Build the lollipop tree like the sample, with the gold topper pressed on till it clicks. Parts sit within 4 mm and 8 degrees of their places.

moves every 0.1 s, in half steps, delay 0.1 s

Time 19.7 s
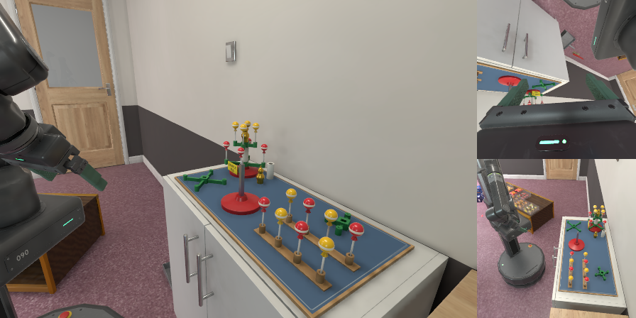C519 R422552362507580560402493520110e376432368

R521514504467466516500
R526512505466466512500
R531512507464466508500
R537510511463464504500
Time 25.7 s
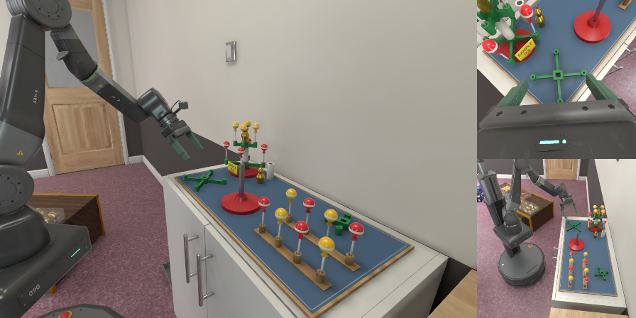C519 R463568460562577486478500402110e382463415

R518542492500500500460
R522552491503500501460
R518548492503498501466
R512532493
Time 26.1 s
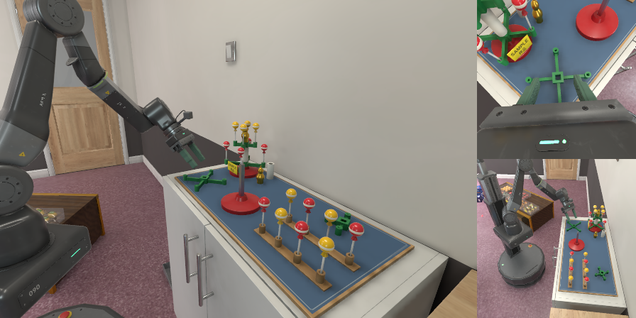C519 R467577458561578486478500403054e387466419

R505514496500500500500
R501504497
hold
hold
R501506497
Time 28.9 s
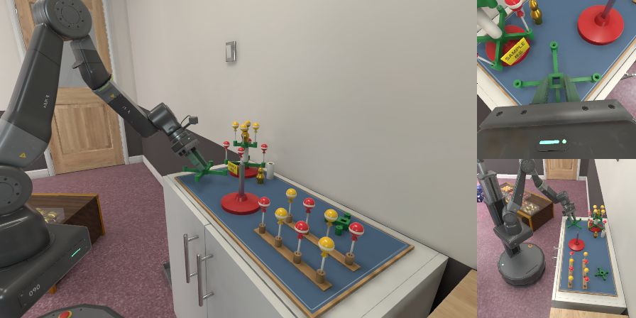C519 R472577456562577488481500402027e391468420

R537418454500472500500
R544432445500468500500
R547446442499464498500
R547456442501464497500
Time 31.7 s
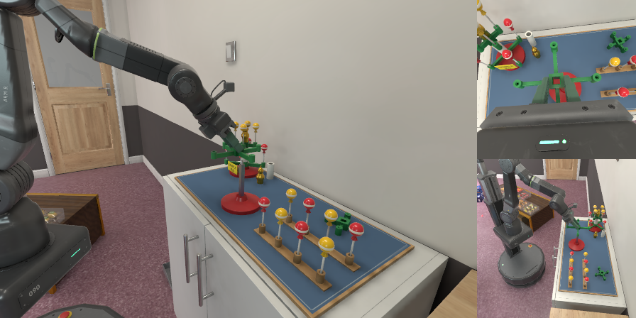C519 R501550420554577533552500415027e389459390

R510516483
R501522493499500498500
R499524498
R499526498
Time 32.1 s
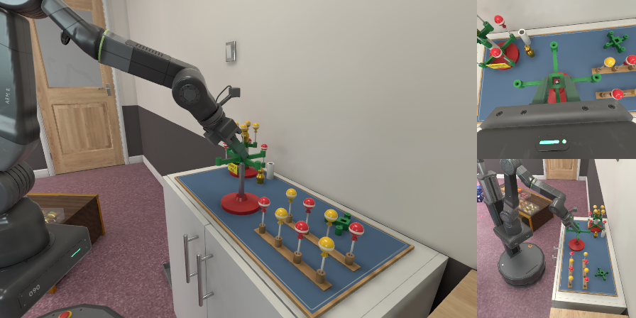C519 R504554416554577534553500416027e393460389

R499530498
R497544499
R497558499
R497566499
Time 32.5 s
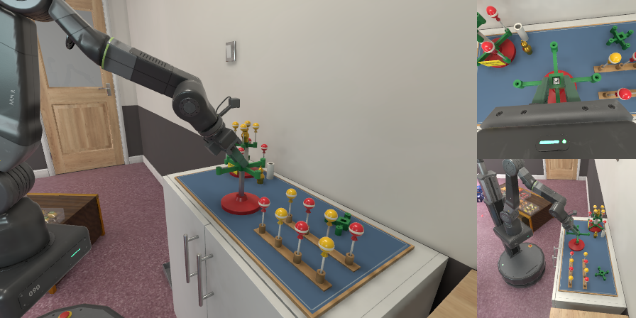C519 R504561416554577534553499416027e397462390

R499566498
R499560498
R497550499
R497534499
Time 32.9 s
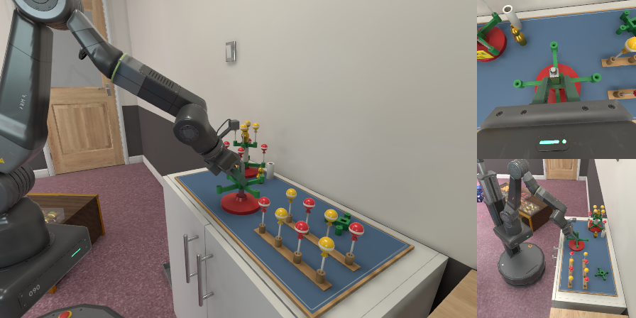C519 R505576416554577534553500416027e405465392

R497520499500500500517
R499508498
hold
hold
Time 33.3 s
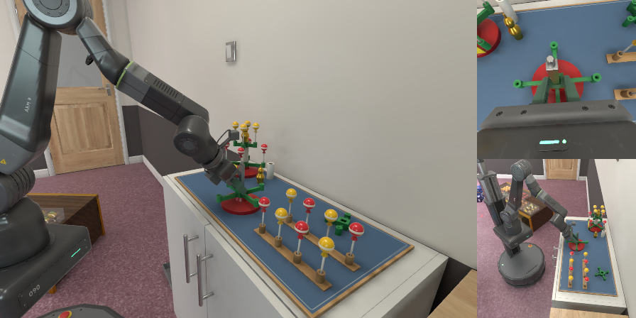C519 R505581416554577534554500416027e409467393

hold
hold
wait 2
R493490499
R489480494
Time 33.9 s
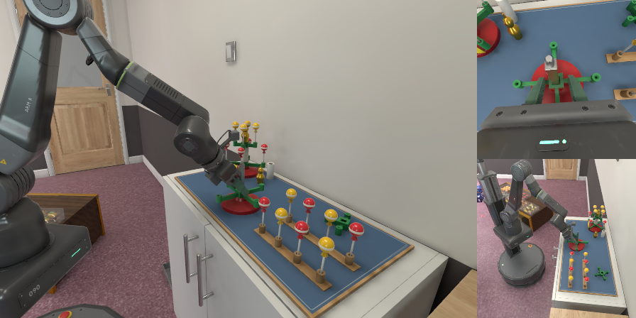C519 R505581416554577534553499415044e409467393

R485464480500502500500
R486450465500504500500
R490440444499510503500
R498436427499516503500
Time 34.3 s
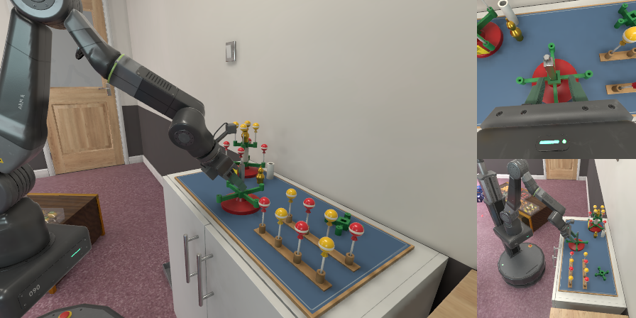C519 R502574412554577533552500415044e403464390

R503436419499518503500
R505436418499518503500
R509438416497520503500
R513444417497520503500
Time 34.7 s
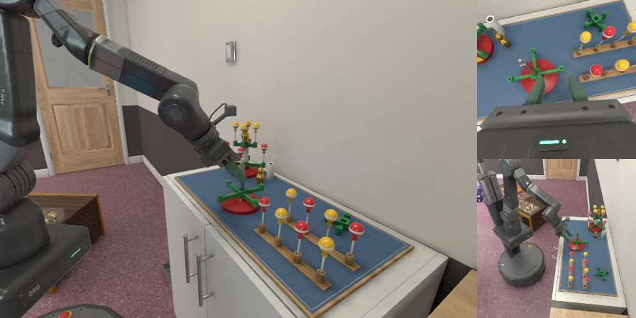C519 R503561396556579526542500409044e394460385

R532474424499520503500
R550508438499518503500
R554536467499510503500
R544544491
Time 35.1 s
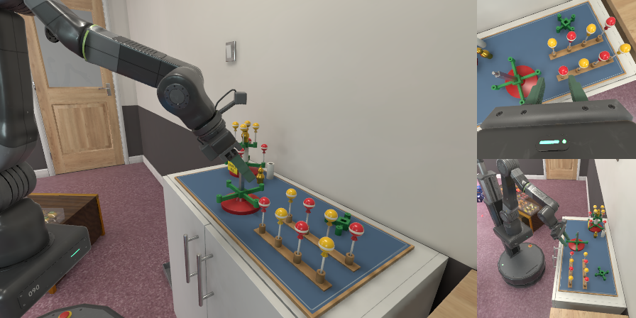C519 R509555380557580517528500404044e396461381

R528536504500502500500
R515522505
R505510502
hold
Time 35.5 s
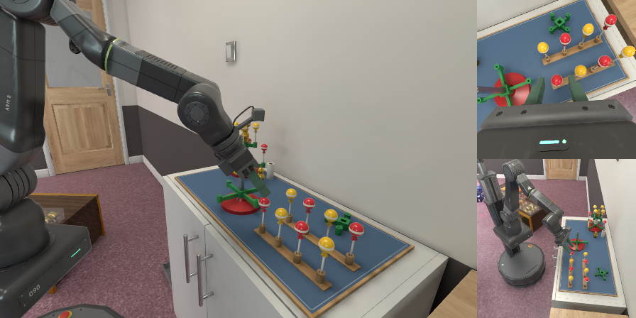C519 R516563379557581516526500403044e406465382

R498498501
hold
R498498501
R500504500
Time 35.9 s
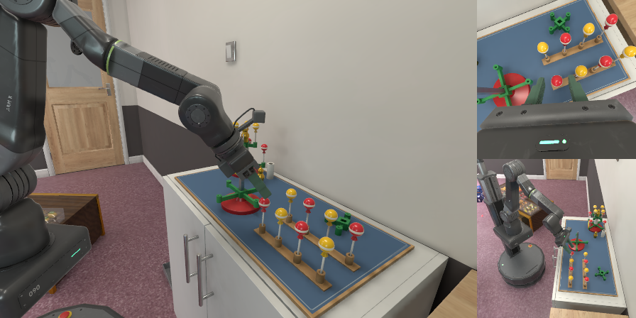C519 R517563380557581516526500403044e406465382

R501510502
R503520503
R505528502499500498500
R507534501
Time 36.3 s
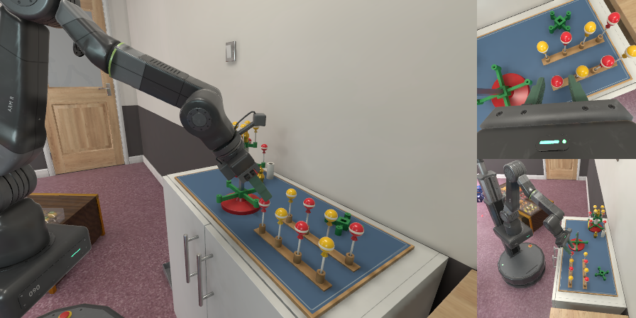C519 R517566380557581516526500403044e408466382

R508532503
R505522502
R501514502
hold
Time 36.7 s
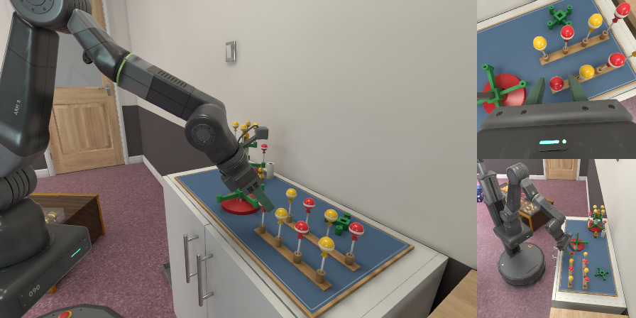C519 R519573380557580515526500403044e413468383

hold
R499498498500500500478
hold
hold
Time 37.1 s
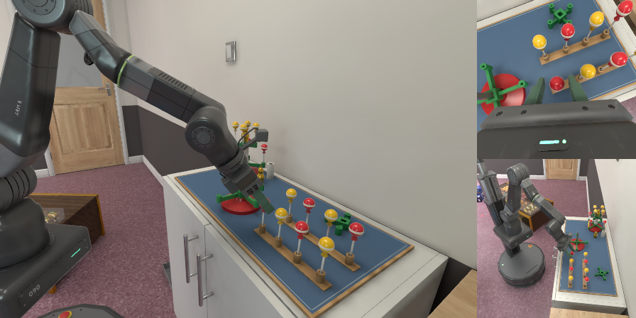C519 R519574380557580515526500403044e413469383

hold
hold
hold
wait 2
R498488501
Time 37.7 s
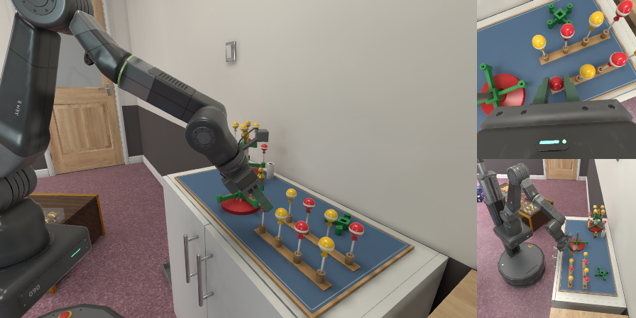C519 R519574380557580515526500403026e413469383

R498472501
R499448503
R500432511
R500438543
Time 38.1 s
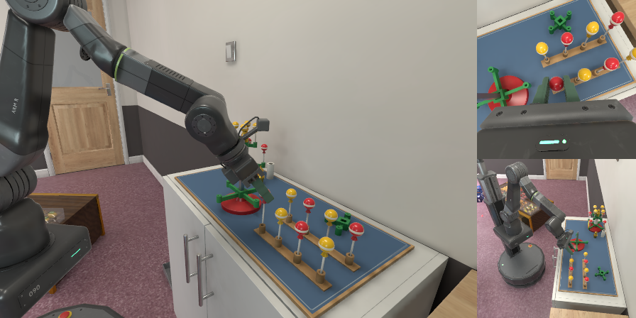C519 R519566381557580515526500403026e410467383

R505458580499498498500
R506482604
R504494611499498498500
R503500611499498498500
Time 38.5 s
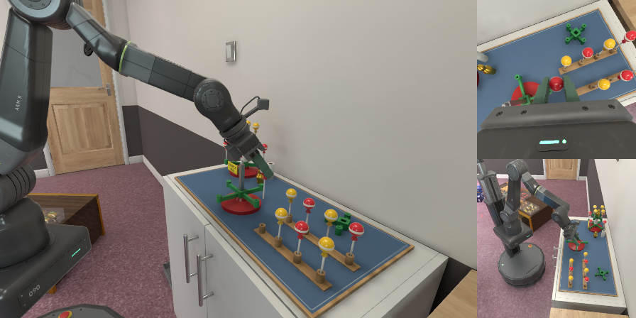C519 R521559398558580515527499404026e406465388

R504502609
R504502600501498497500
R505500585
R502498558499498498500
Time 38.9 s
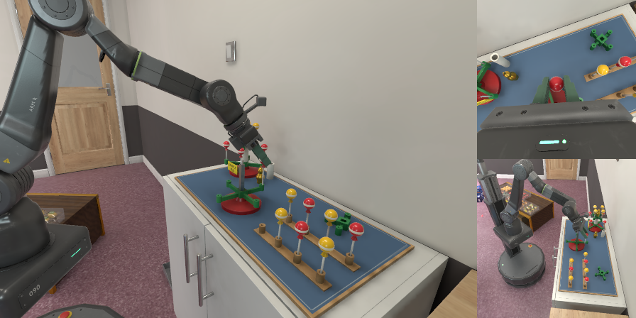C519 R522559421559580515528498404026e408467397

R498498533
R497496514
R497498503
hold
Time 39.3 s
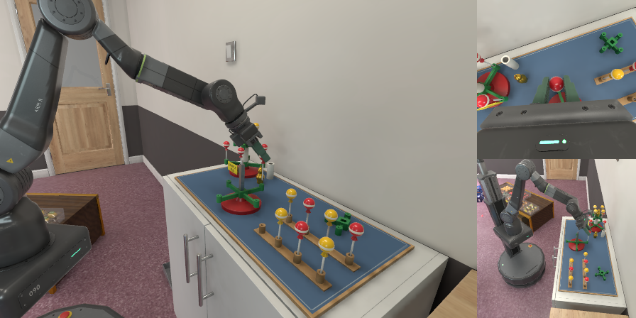C519 R523559427559579515529497404026e409469401

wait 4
R498496496
hold
hold
hold
R497504499
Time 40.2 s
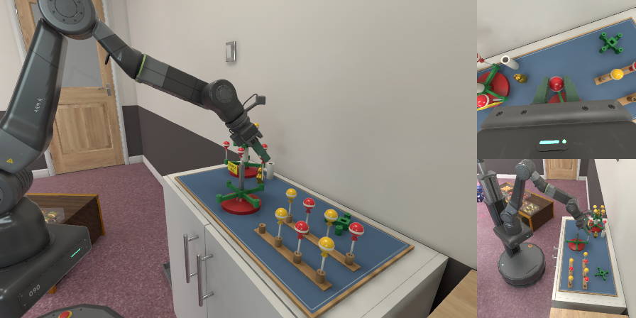C519 R523559427559579515529497404026e409469401

R495510498
R495514498
R497516499
R497520499
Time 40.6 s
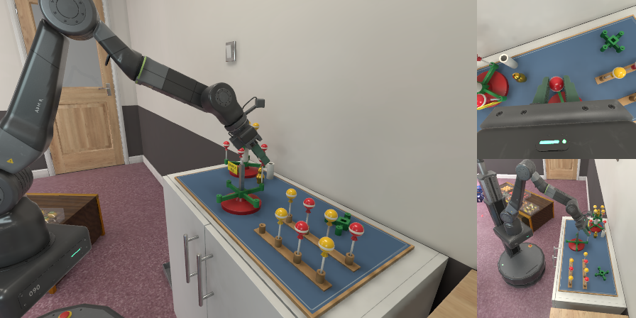C519 R522562427559579515529498404026e409469401

R497520499
R497516499
R497512499502500499521
R497506499
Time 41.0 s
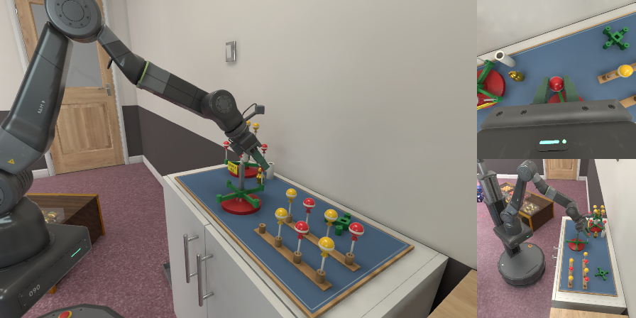C519 R522566427559579516529498404026e411470402

hold
hold
hold
hold
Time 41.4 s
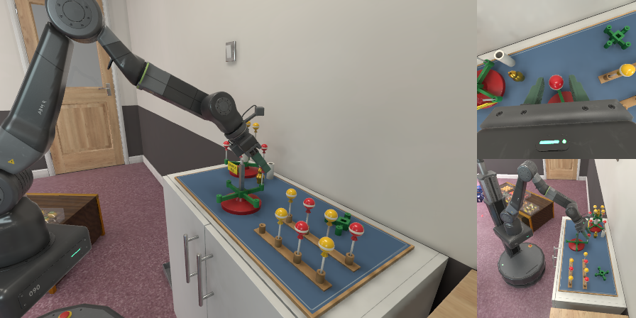C519 R522567427559579516529498404047e412470402

hold
hold
R497490497
R494476496
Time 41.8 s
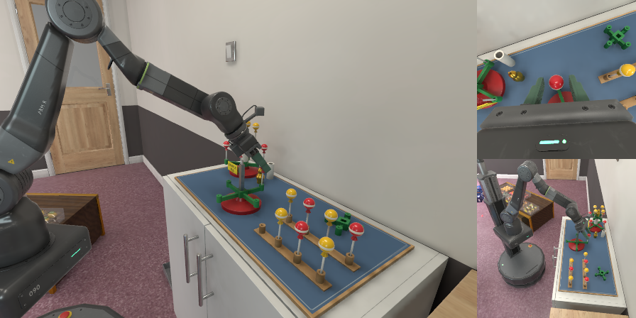C519 R522567427559579516529498404047e412470402

R492456492500502500500
R495440483500504500497
R507440458500510500500
R519450431501518502500
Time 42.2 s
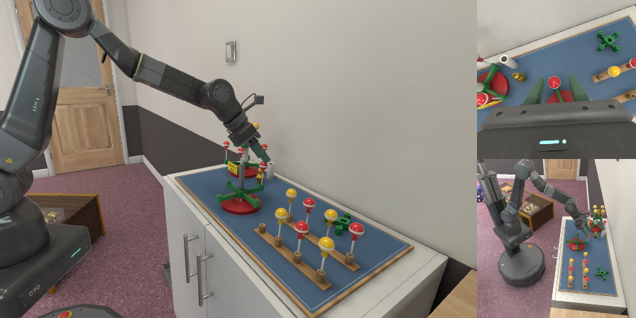C519 R522557425559579515526498404047e408468400

R532480415501524502500
R543506409500526500500
R546524407500526500500
R544528408502526499500
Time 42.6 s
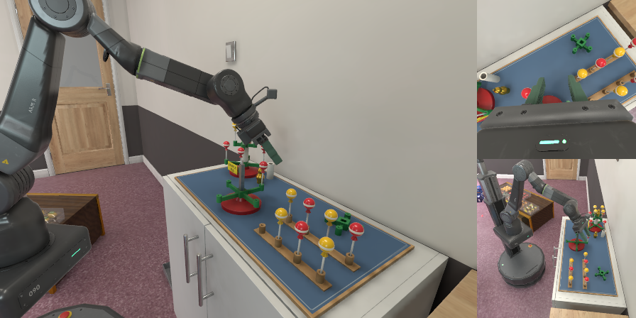C519 R529555407560580505510499400044e410468395

R545526410502526499500
R542524413500526500500
R537522422500522500500
R530518436499518498500
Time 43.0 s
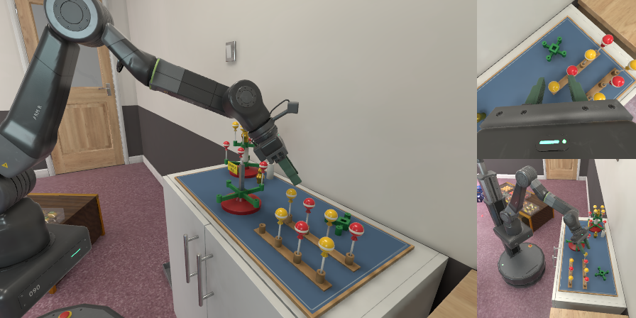C519 R539561388559580494491500400044e420473391

R520512455499512498500
R513506473500508500500
hold
R500500496
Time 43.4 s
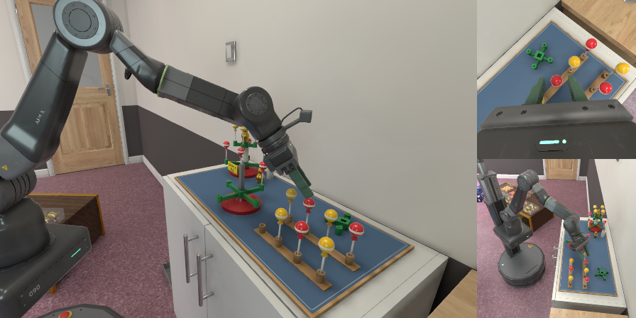C519 R543563379559580489482500402044e425477389

hold
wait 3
R496498502
hold
R498498501
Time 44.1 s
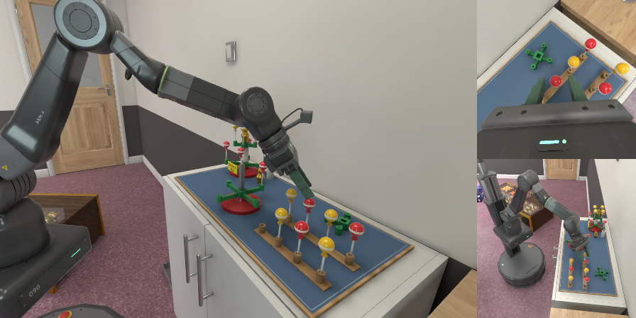C519 R543563379559580489482500402044e425477389

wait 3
R500502500
R501510502
R505520502499500498500
R507528501
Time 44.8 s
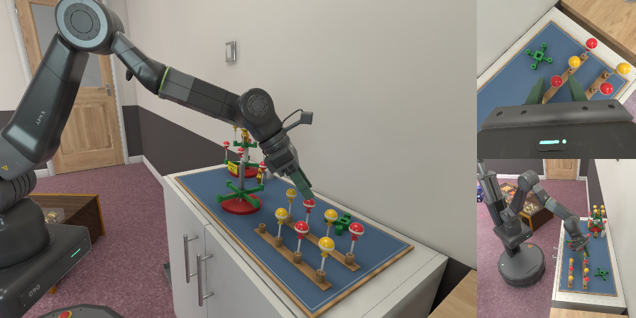C519 R544565379559580489482500402044e426478389

R508534499
R507534497
R506526498
R502514499
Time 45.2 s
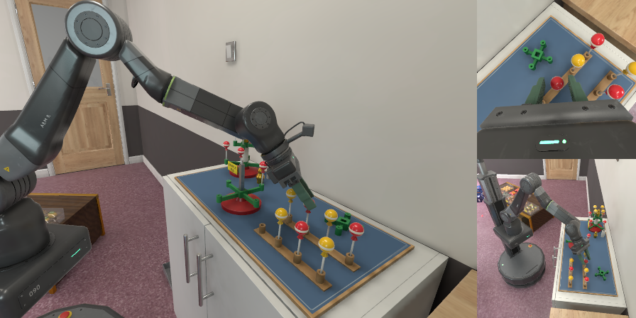C519 R546572380559580489482499402044e430481389

R500504500
R497500499
R497498499500500500478
R497498499
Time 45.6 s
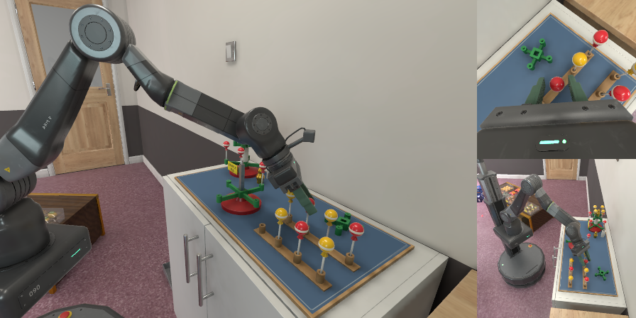C519 R546574380559580489482500402044e431482390

hold
hold
hold
hold
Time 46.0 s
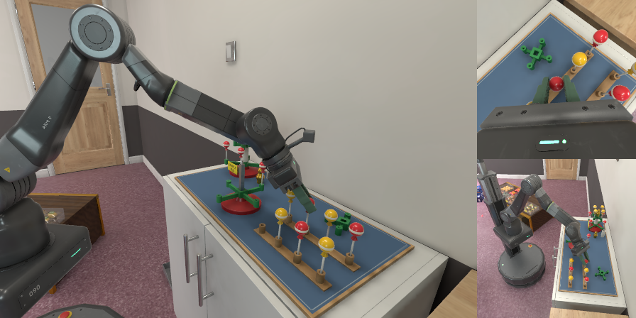C519 R546574379559580489482500402026e431482390

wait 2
R497490499
R497476499
R497456499
R498438501
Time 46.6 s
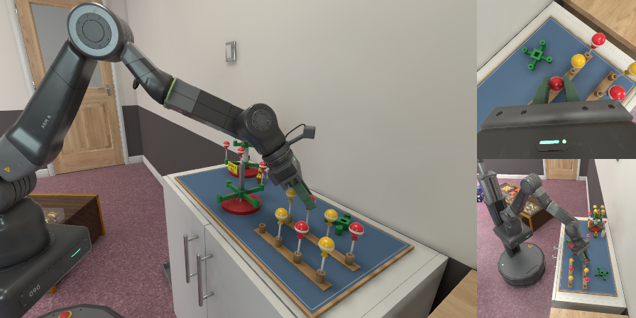C519 R546571379559580489482500402026e430481389

R493420505500498500500
R484408509500496500500
R462418524500492500500
R441440540500488500500
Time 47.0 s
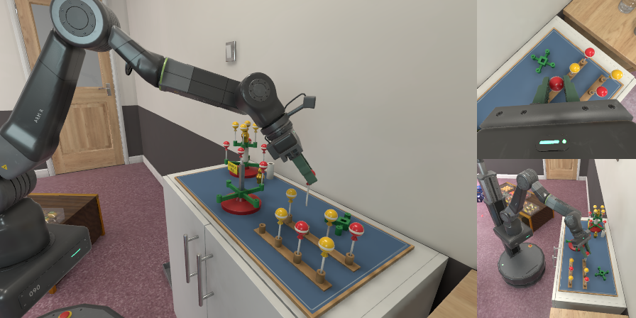C519 R544554381560580490485500401026e424476389

R425472550500484500500
R419498555502484499500
R418514558500482500500
R421522554500482500500
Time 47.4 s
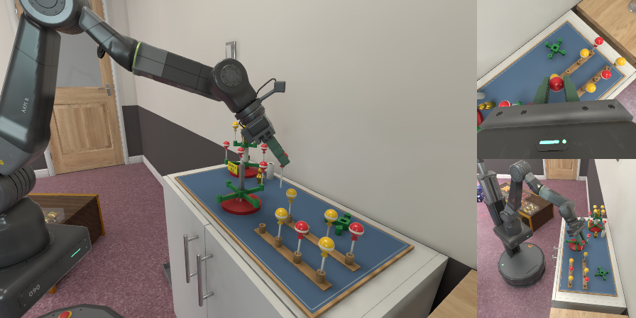C519 R528549392561579497496500400026e410467390

R437534541500486500500
R459544526500492500500
R480538515
R493526505
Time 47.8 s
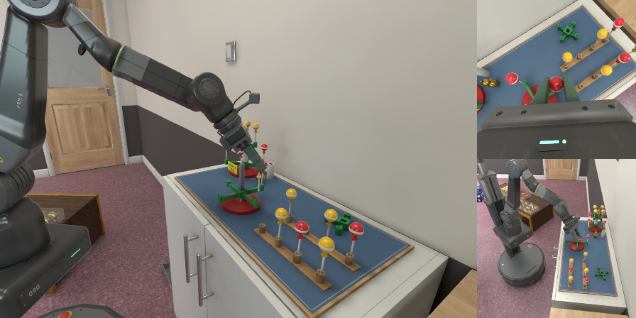C519 R517557400561579502504499400026e402464392

R497512499
hold
R497498499
hold
hold
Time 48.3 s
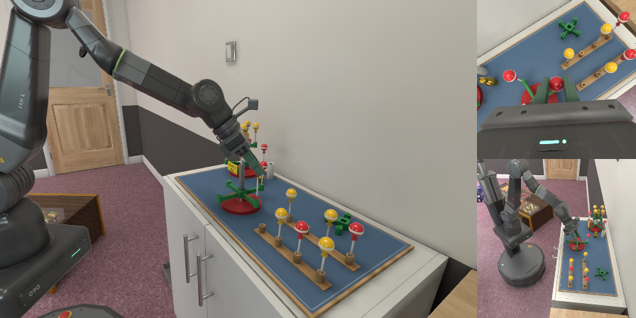C519 R517560401561579502504499400026e403464392

R497504499501500502500
R497510499
R497514499501500502500
R497516499
R497518499
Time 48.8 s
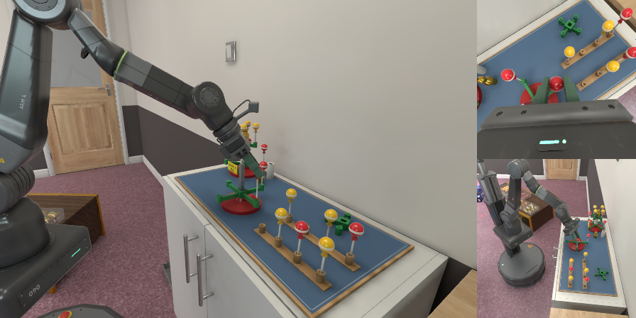C519 R517562401560580503505500400026e404465392

R497520499
R498516501
R498512501502500499522
R497506499
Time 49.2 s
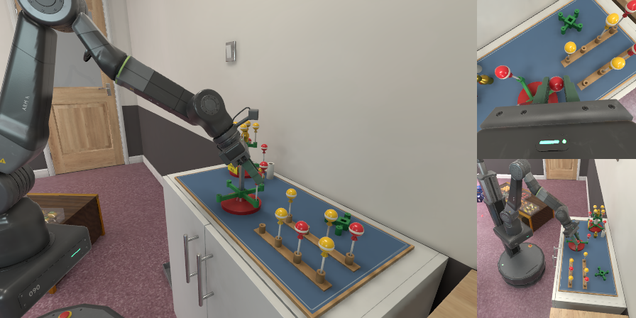C519 R517566401560580503504500400026e406466393

R499502498
hold
hold
R497498499
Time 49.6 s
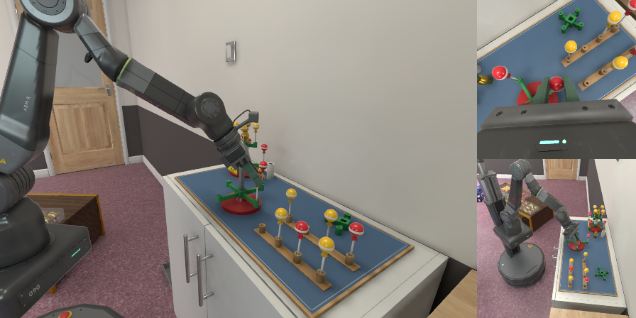C519 R517567401560580503505501400026e407466393

hold
hold
hold
hold
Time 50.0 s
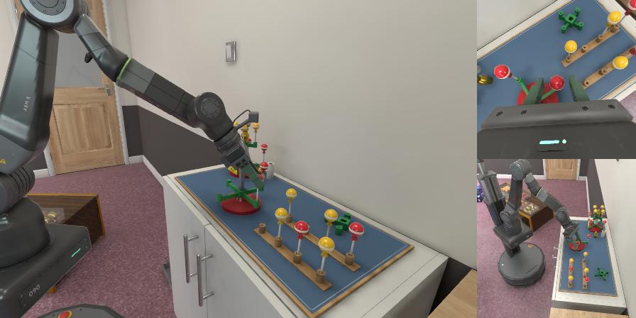C519 R517567401560580503505501400048e407466393

hold
hold
R496490500
R493476499
R491456495
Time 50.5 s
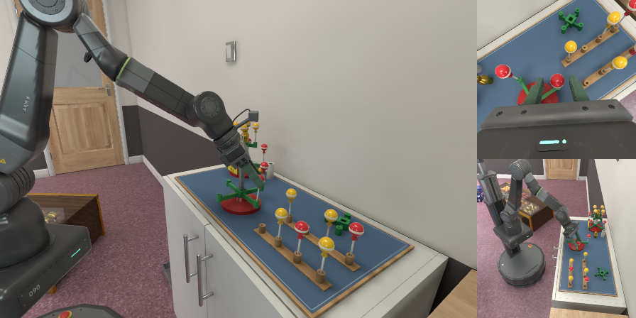C519 R516566401560580503504501400048e407466393

R492442486500502500497
R501438461500506500500
R512448435498510501500
R524474417498514501500
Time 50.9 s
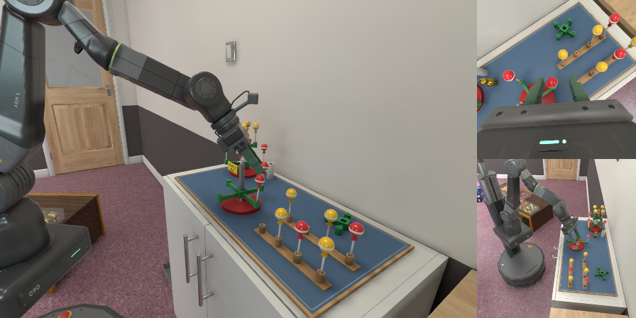C519 R516554395560580501502501400048e401463390

R531500407500516500500
R534518404500518500500
R534520404500518500500
R535522406498516501500
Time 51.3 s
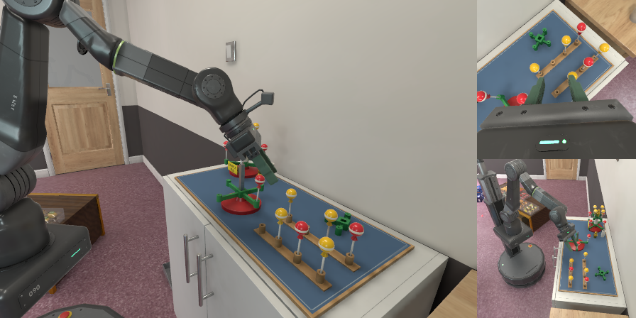C519 R523555375559581494490500401045e405465385

R534522408498516501500
R531522422500514500500
R526522442500510500500
R520520466
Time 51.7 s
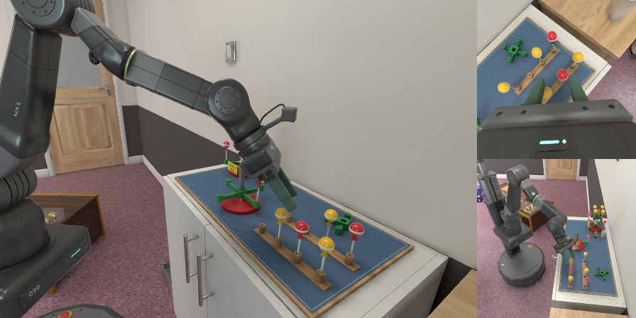C519 R530560357557581488479500402045e415470380

R514516486
R505508496499502498500
hold
R498498501
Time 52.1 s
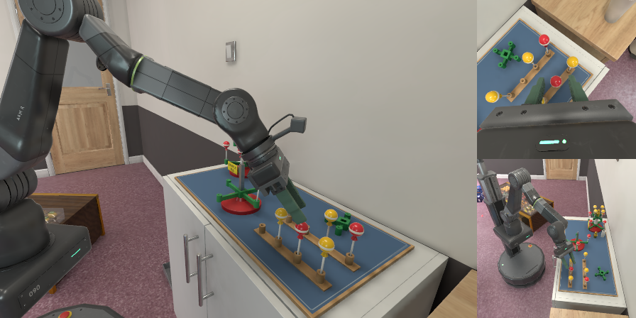C519 R533563354557581487477500403045e419472379

hold
hold
R500504500
R501510502
R505522502
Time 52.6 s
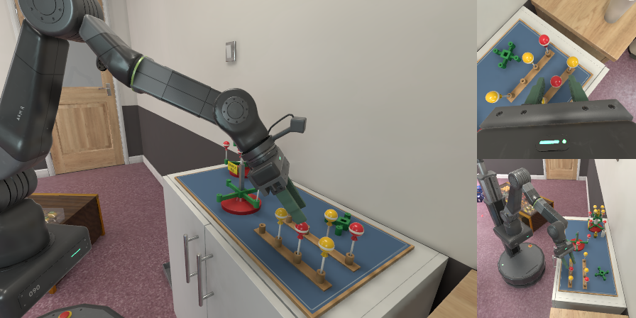C519 R533564354558581486477500403045e420473379

R507530501
R508534499
R508532499
R506526498500500500500
